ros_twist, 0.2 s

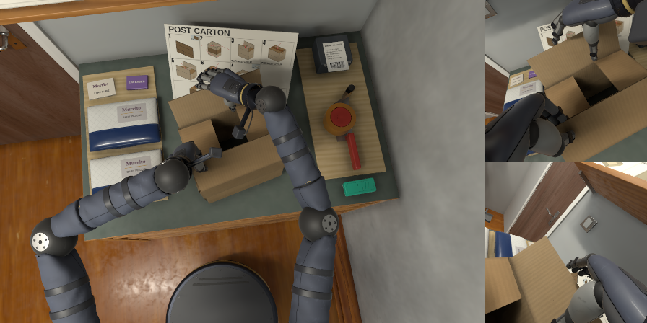R 760 -53 1109, 22 23 -95, 53 78 32, 96, tips 15 -12 123, 21 106 124, 4 106 125, -13 106 121, -28 103 103. L 564 -12 1098, -17 -32 -93, -92 -29 28, 0, tips 16 -39 123, 19 -52 125, 4 -51 124, -12 -50 122, -28 -49 109. Base. Camera 352 -105 2034, 23 -1 -97, -4 -100 0

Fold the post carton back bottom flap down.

right_twist: {linear: {x: -0.076, y: -0.022, z: -0.061}, angular: {x: -0.04, y: 0.22, z: 0.19}}
right_gripper: {position: 0.096}
right_thumb: {thumb_x: 0.000, thumb_y: 0.000, thumb_z: 0.000}
right_index: {index_x: 0.000, index_y: 0.000, index_z: 0.000}
right_middle: {middle_x: 0.000, middle_y: 0.000, middle_z: 0.000}
right_ring: {ring_x: 0.000, ring_y: 0.000, ring_z: 0.000}
right_little: {little_x: 0.000, little_y: 0.000, little_z: 0.000}
left_twist: {linear: {x: 0.000, y: -0.004, z: -0.001}, angular: {x: 0.00, y: 0.00, z: 0.00}}
left_gripper: {position: 0.000}
left_thumb: {thumb_x: 0.000, thumb_y: 0.000, thumb_z: 0.000}
left_index: {index_x: 0.000, index_y: 0.000, index_z: 0.000}
left_middle: {middle_x: 0.000, middle_y: 0.000, middle_z: 0.000}
left_ring: {ring_x: 0.000, ring_y: 0.000, ring_z: 0.000}
left_little: {little_x: 0.000, little_y: 0.000, little_z: 0.000}
cmd_vel: {linear: {x: 0.000, y: 0.000}, angular: {z: 0.00}}
